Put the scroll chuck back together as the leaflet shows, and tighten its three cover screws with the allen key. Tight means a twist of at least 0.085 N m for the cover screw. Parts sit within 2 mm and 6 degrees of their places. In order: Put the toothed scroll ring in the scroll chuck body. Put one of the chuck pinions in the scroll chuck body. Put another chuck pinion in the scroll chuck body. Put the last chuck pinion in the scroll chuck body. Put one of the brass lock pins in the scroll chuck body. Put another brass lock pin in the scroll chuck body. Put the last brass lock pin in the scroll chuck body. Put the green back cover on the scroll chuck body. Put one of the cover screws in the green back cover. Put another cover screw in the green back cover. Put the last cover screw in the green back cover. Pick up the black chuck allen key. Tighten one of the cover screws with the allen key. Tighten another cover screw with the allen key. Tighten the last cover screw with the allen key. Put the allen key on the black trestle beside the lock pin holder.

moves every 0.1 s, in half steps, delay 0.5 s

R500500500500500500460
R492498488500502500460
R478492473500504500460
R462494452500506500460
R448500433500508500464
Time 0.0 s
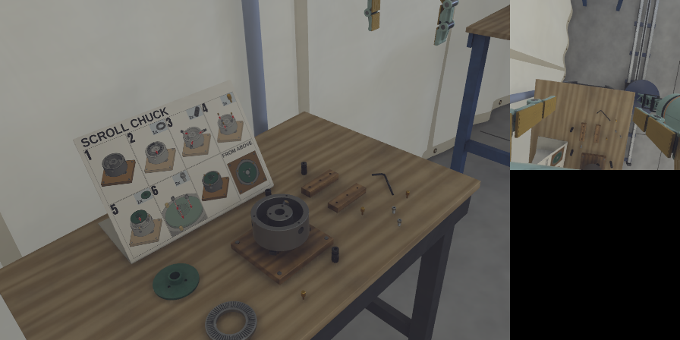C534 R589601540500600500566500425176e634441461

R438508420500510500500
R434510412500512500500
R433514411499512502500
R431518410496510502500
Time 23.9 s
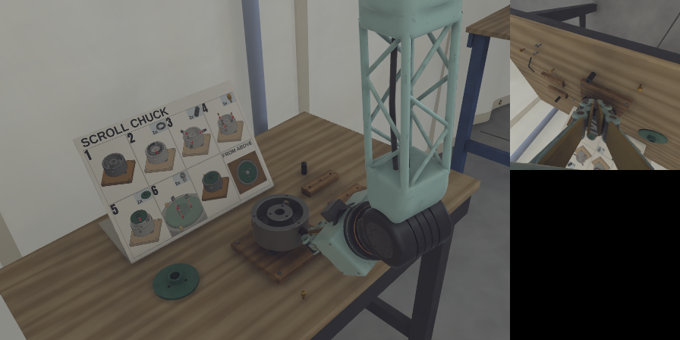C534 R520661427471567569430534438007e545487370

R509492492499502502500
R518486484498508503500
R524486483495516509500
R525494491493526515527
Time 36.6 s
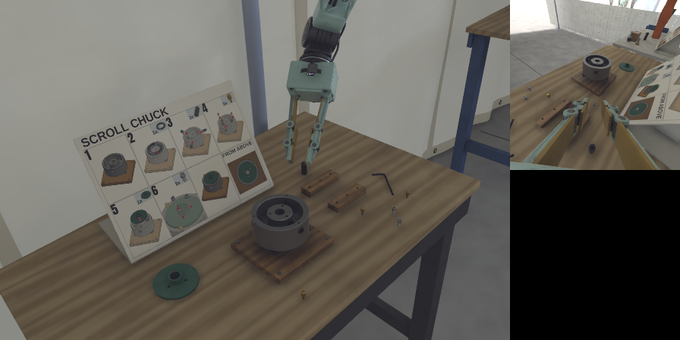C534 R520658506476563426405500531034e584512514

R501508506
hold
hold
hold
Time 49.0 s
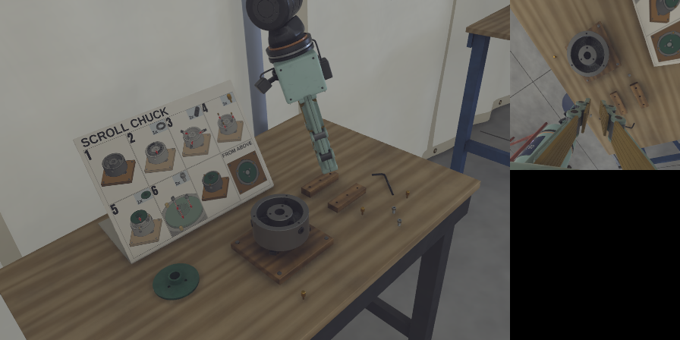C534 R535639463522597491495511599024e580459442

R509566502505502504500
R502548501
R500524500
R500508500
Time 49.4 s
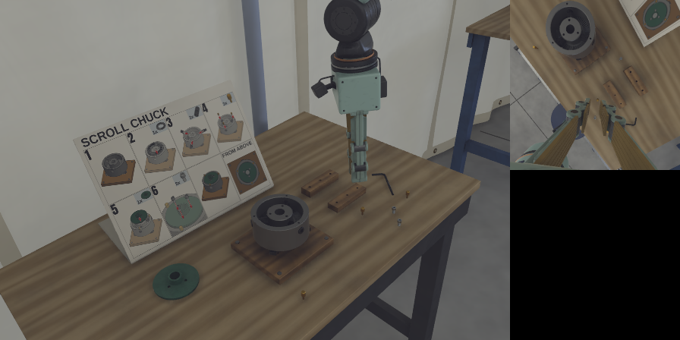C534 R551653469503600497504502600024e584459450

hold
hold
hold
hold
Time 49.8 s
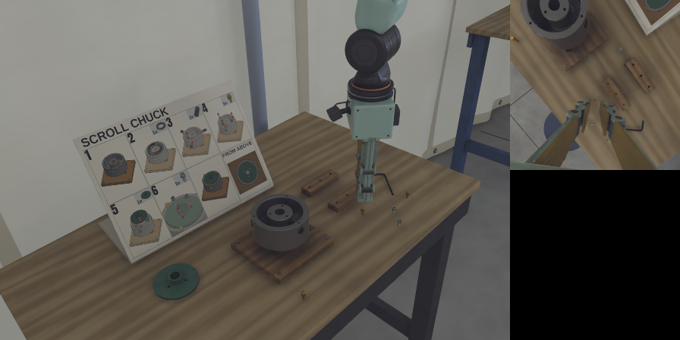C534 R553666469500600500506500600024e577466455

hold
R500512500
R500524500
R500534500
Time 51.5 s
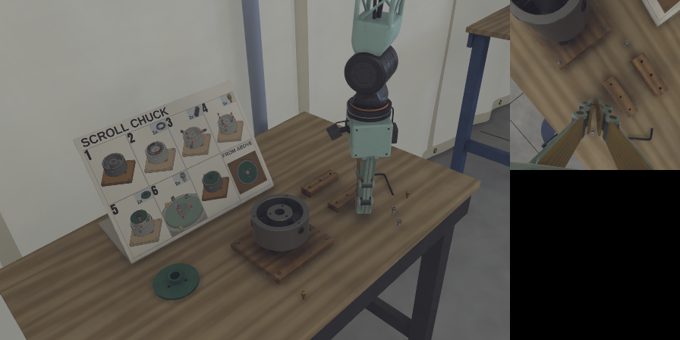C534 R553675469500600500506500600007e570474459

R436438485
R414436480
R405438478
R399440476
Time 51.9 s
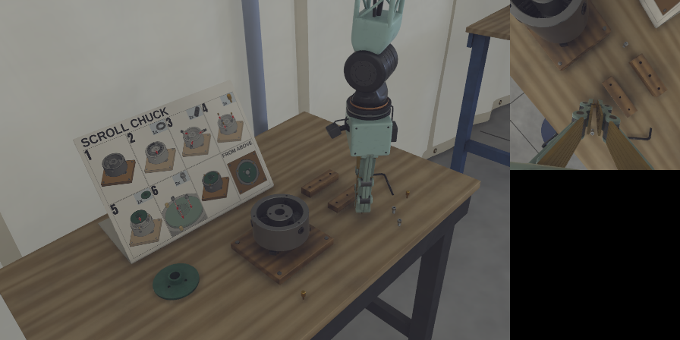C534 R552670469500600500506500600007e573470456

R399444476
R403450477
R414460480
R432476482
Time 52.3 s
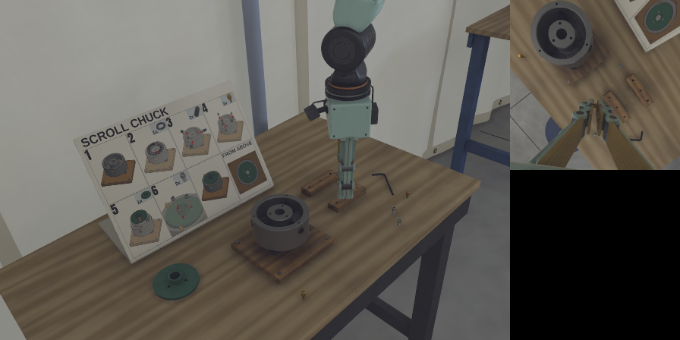C534 R537657465501600501506499600007e575463445

R452490487
R474500495
R491504498
R499502502
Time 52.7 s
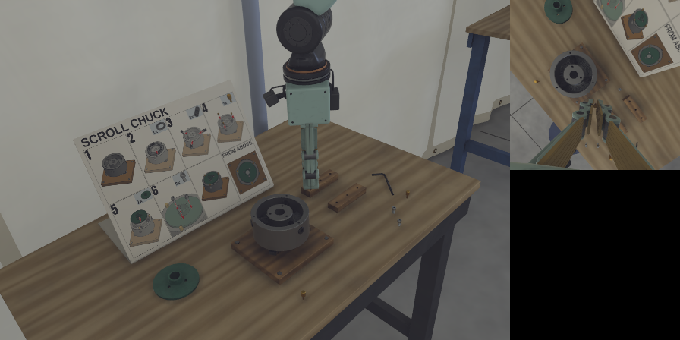C534 R518647461502600501506499600007e574462437

hold
hold
hold
hold
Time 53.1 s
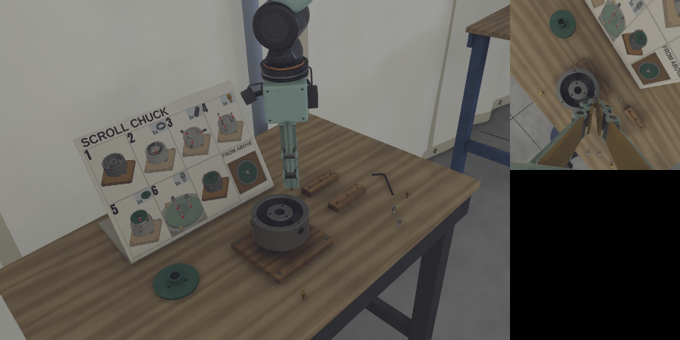C534 R511646459501600500506500600007e572463435

R494506501
R490512500
R487516500
R489516501
R492514501
R496512502
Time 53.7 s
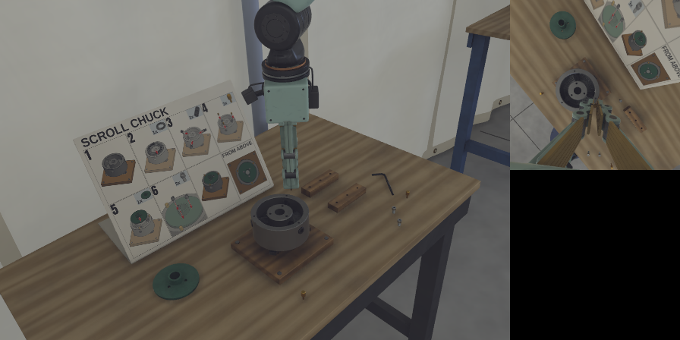C534 R511646459500600500506500600007e571463436

hold
hold
hold
R500504500
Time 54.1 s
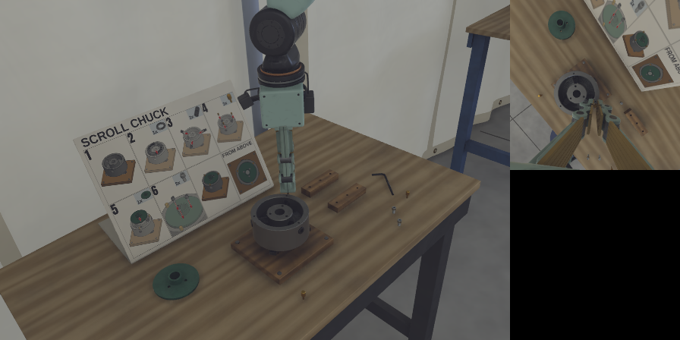C534 R508649459501600500506500600007e568466436

R500508500
R500512500
R500512500
hold
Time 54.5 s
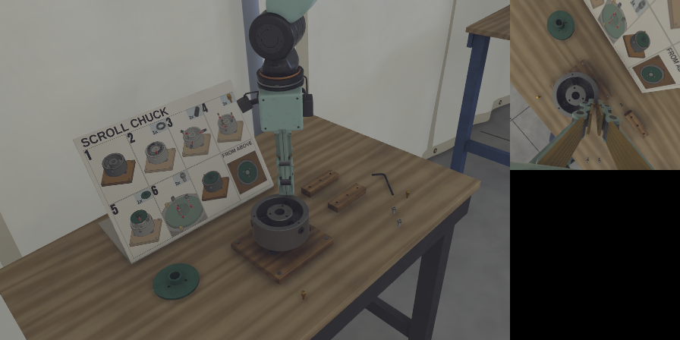C534 R508650459500600500506500600007e568466437

hold
hold
R500500500500500500514
R500500500500500500509
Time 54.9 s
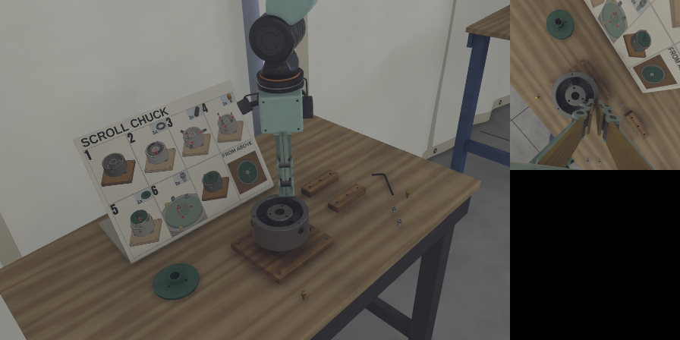C534 R508652459500600500506500600007e567468437

hold
hold
hold
hold
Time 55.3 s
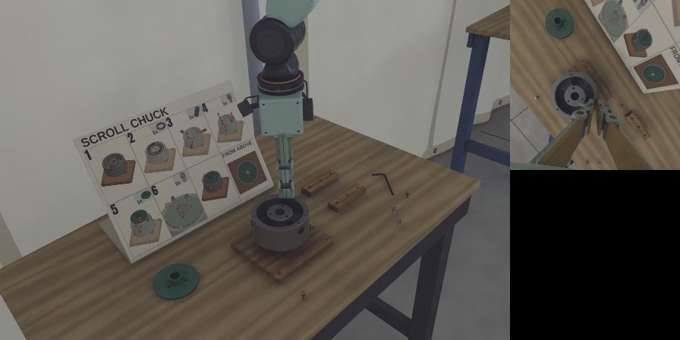C534 R508652459500600500506500600007e567468437

hold
hold
R509484502
R519470505500502500500
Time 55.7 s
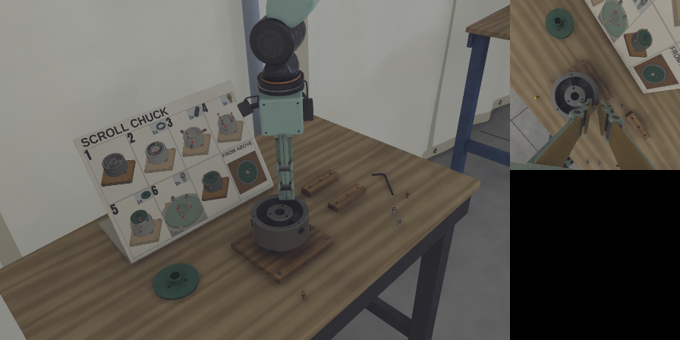C534 R508652459500600500506500600017e567468437

R547472514500506500500
R573494524500508500508
R594510529498508499500
R602514529498510499500
R602518532500510497500
R602520532501510498500
R602522532500510497500
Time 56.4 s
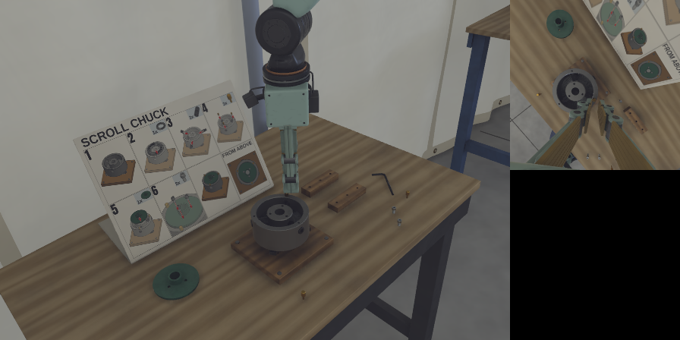C534 R515648461500600500508500600017e573462438

R603524531501510496500
R603526531501510496500
R602526529501510496500
R603526531501510496500
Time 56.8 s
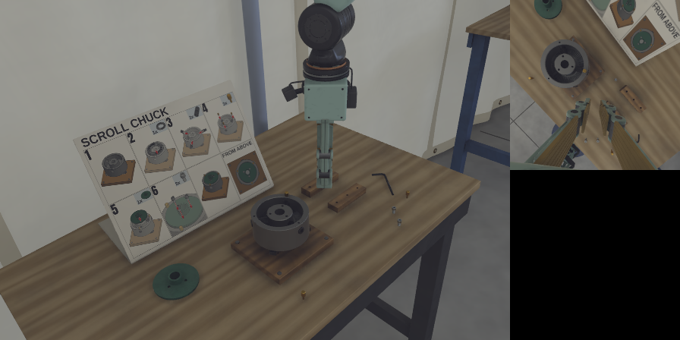C534 R535651468499600499515501599025e581459446

R599528530501510496500
R589528527502510497500
R578528524502508497500
R556526516500506497500
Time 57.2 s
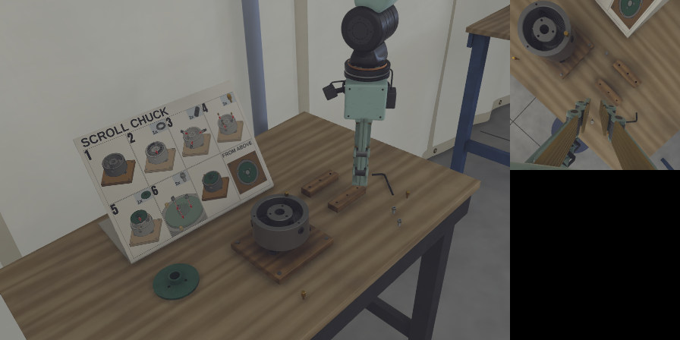C534 R557656474499600499522501598025e588459456

R537522511
R516512505500502497500
R507508501
hold
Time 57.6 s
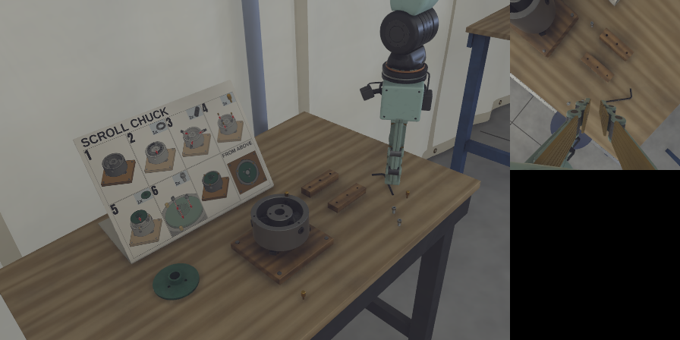C534 R576662480499600500529500596025e593462468

hold
hold
hold
hold
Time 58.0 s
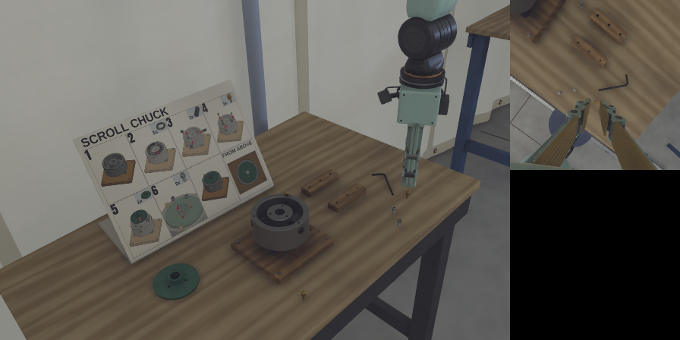C534 R583666482500600500531500595025e594464472

R500512500
R499526502
R500534503
R502532501
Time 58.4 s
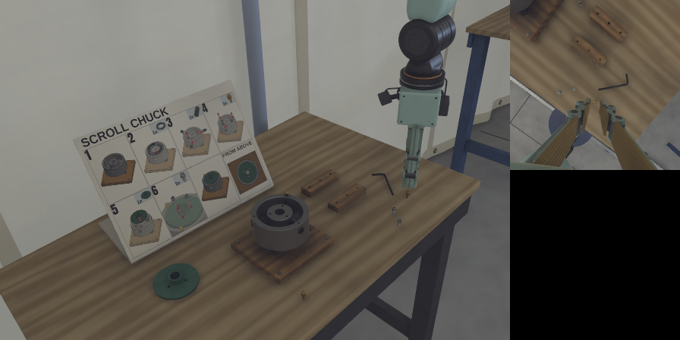C534 R583666482500600500531500595025e593464472

R500526500
R498520499502500501476
R500512500
hold
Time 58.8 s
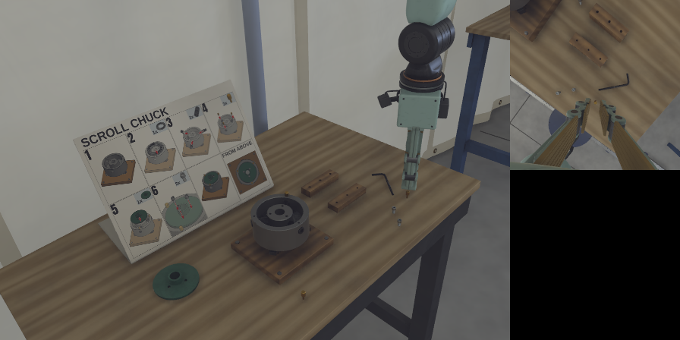C534 R583669482500600500531500595025e590468475

R500502500500500500500
hold
hold
hold
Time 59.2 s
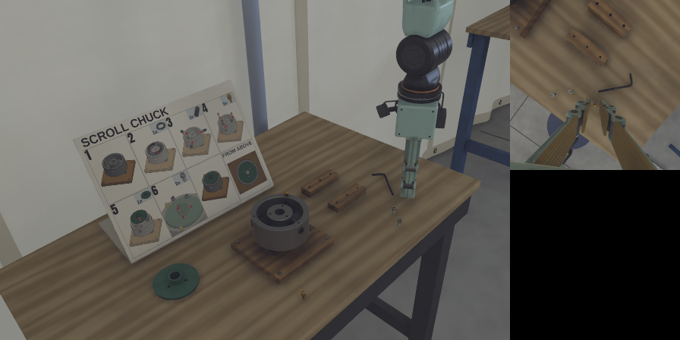C534 R583674482500600500531500595024e587472478

hold
R494480498500498500500
R485460490500496500500
R463450473500490500500
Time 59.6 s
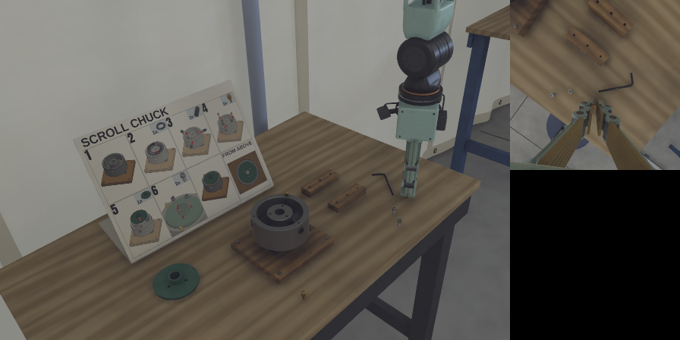C534 R583675482500600500531500595007e587472478

R440454457500486500500
R421458445498482499500
R413458439498480499500
R407462437498480499500
R406464435497480500500
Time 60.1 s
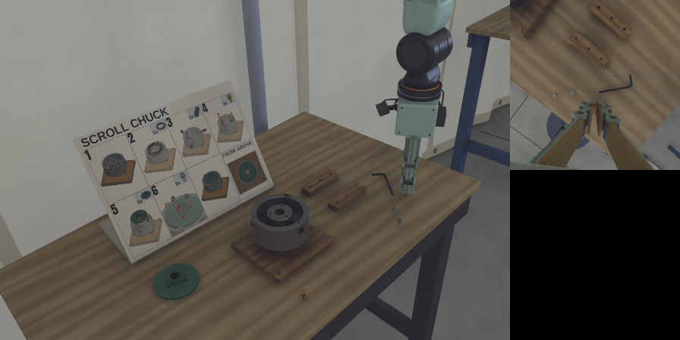C534 R581669481500600500529500596007e589466471

R408466435498480503500
R408468435496480505500
R407468434496480505500
R407468434496480502500
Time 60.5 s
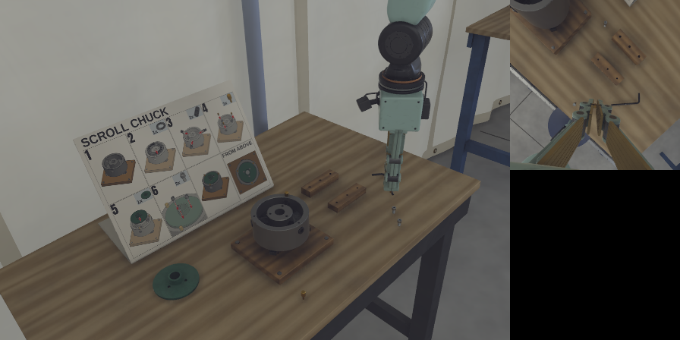C534 R565661470501600501517499599007e584460453

R407470434496480502500
R408472435496480502500
R415476440495482503500
R423484446495484503500
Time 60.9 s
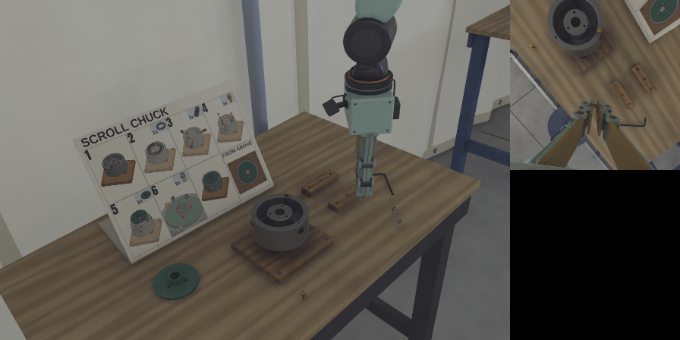C534 R546653457501600502503498600007e580457438

R440492460496486505500
R457500471498490503500
R477504484
R491504493
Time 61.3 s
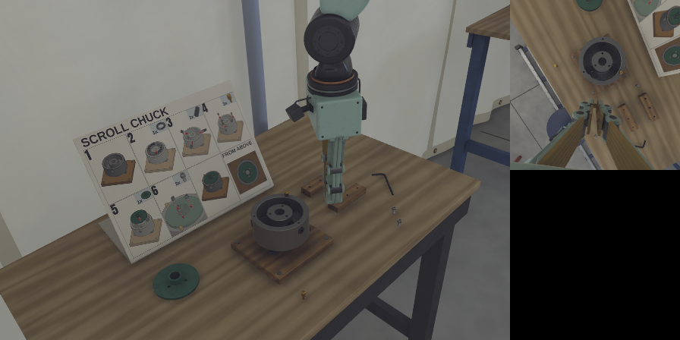C534 R528647444502600502488499599007e576457426

hold
hold
hold
hold
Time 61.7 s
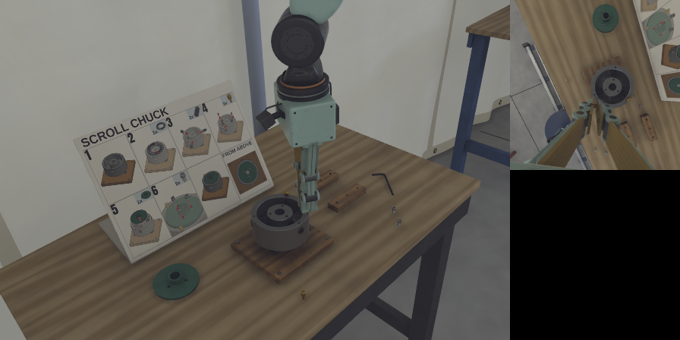C534 R516645437501600501480499598007e573459422

hold
R493506499
R488510498
R487516497
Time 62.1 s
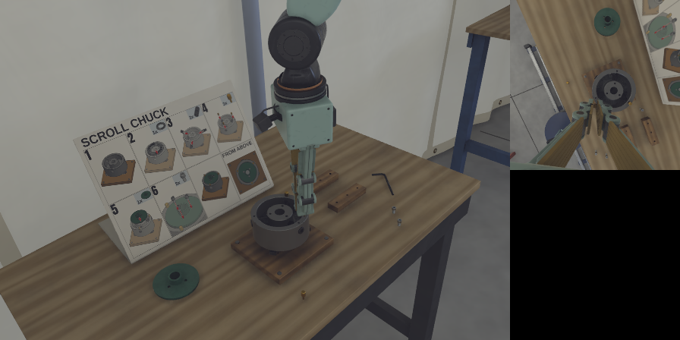C534 R516646436500600500480500598007e573459422

R490518497
R491516498
R494510501500500503500
hold
hold
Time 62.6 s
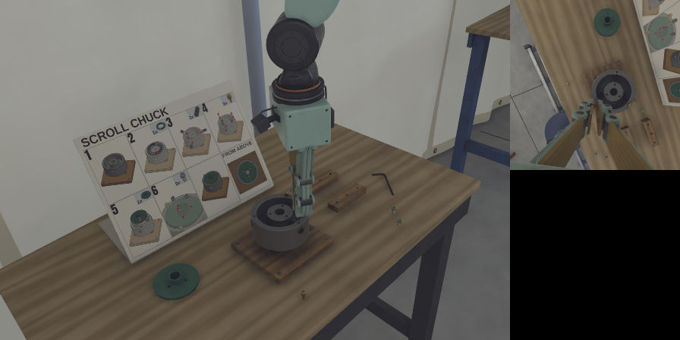C534 R514647436501600500480500598007e570461422

R500500500
R500496500
hold
R502500501
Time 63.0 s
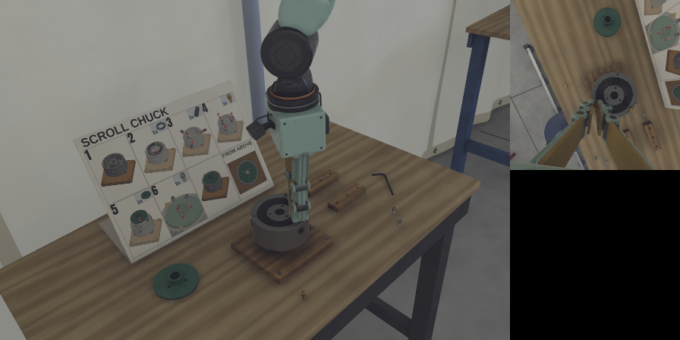C534 R513649436500600500480500598008e569462422

R502506501
R500508500
R500506500
hold
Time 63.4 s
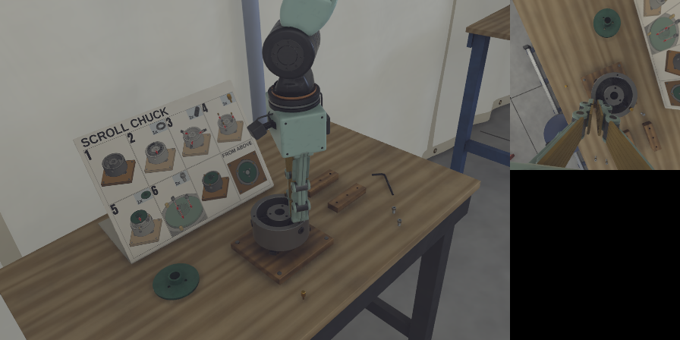C534 R513649436500600500480500598008e570461422

hold
R500500500
R500496500
R498496499
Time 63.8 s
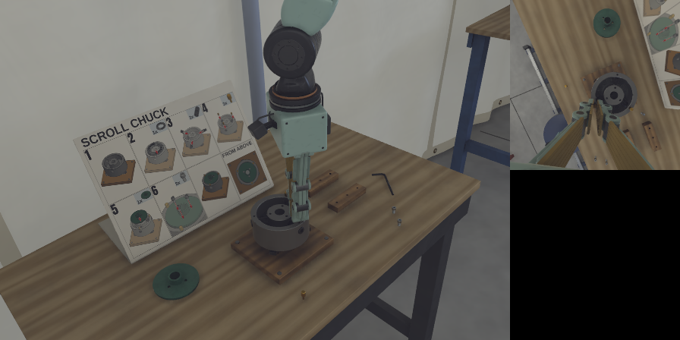C534 R513649436500600500480500598008e569462422

R498500499
R497506500
R497508500
hold
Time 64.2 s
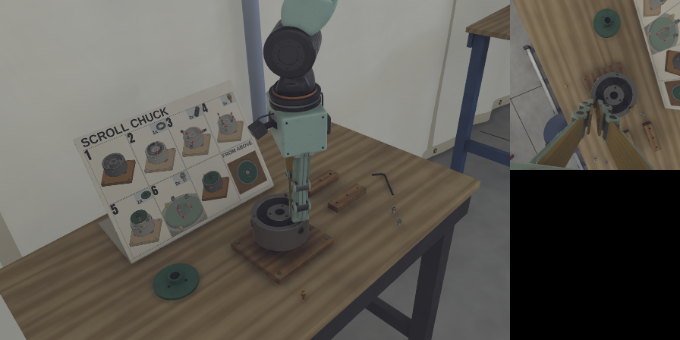C534 R513649436500600500480500598008e569461422

R500502500
hold
hold
R500504500
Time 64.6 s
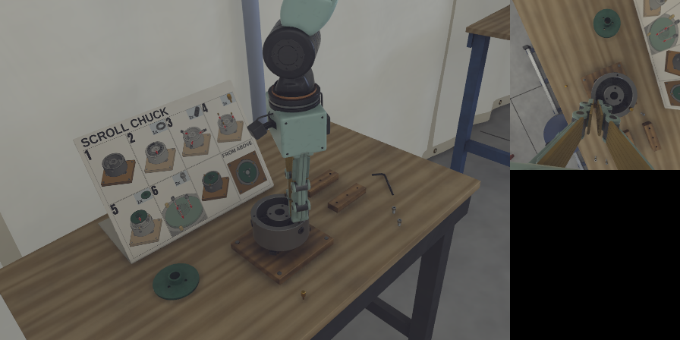C534 R513650436500600500480500598008e569462422

R500510500
R500512500
R500510500
R500506500
hold
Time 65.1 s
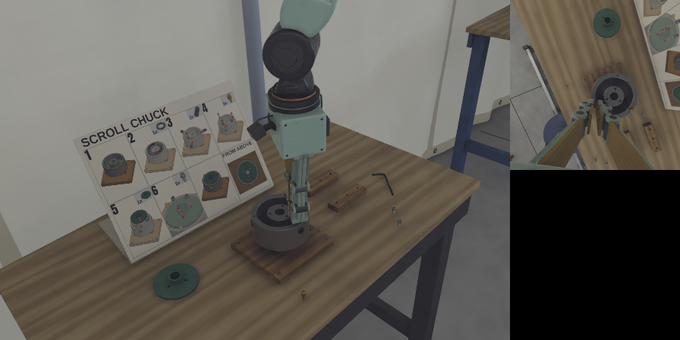C534 R513650436500600500480500598008e568462422

hold
R500502500500500500514
R500500500500500500509
hold
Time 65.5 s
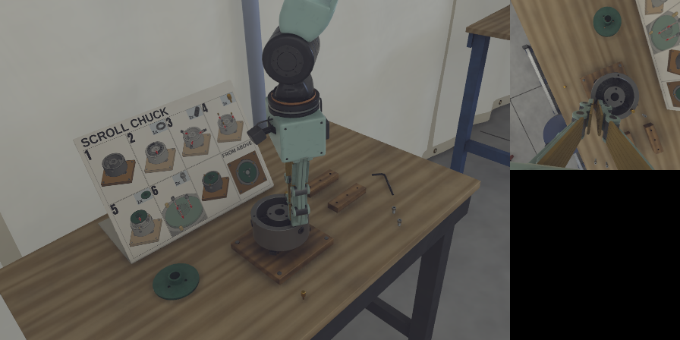C534 R513652436500600500480500598008e567463423

R500500500
hold
hold
R501482496
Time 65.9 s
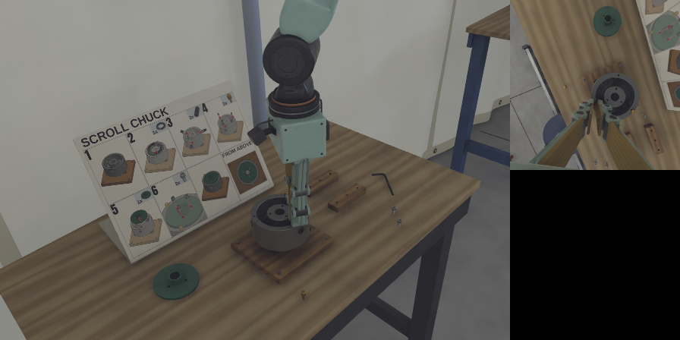C534 R513652436500600500480500598017e567463423

R500466484
R500476454
R498506425498500499507
R498538406500500497500
R499552408
R501558419
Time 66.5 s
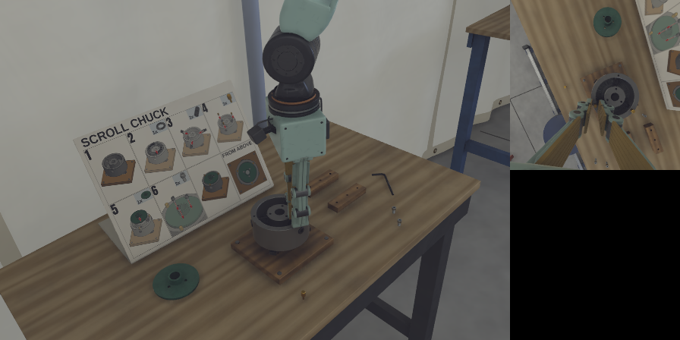C534 R513649435499600500480500598017e569461421

R500560436
R499550456
R500542474
R500524490
